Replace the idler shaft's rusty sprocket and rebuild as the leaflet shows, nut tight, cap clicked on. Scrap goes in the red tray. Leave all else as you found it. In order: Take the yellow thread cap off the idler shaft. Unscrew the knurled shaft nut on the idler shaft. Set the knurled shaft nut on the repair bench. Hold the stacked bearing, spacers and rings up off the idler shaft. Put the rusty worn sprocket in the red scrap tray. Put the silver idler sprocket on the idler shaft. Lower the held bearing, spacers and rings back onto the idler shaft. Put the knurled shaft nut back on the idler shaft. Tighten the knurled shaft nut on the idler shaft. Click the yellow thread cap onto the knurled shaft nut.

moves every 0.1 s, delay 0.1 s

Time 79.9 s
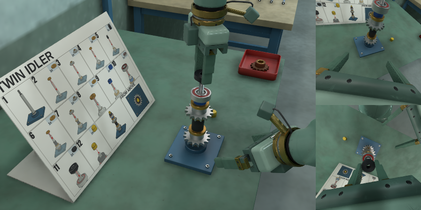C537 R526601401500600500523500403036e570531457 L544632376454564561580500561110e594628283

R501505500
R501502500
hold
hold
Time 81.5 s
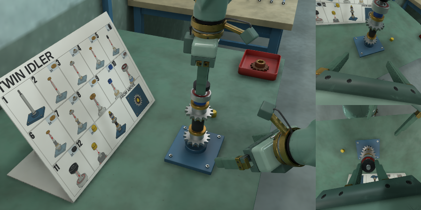C537 R526608401500600500467500406036e569534457 L544632376454564561580500561110e593629283

R501502501500560499500
R501502501500560500500
R501502501500560500500
R501502501500559499500
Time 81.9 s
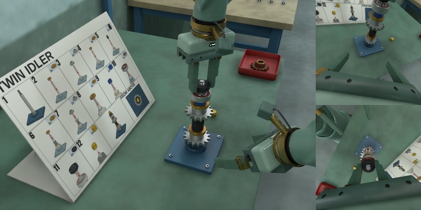C537 R526608401500600500406500467036e568534457 L544632376454564561580500561110e593629283

R501502501500559499500
R501502501500560499500e500498498
R501502501500560499500
R502502501500559499500
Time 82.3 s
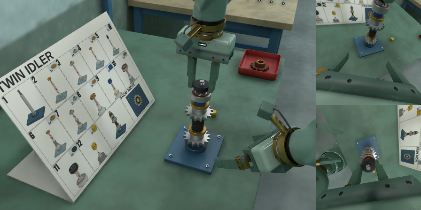C537 R526608401500600500415500553036e569533457 L544632376454564561580500561110e594628283

R502502501500559499500
R502502501500560499500
R502502501500560499500
R502502500500560499500
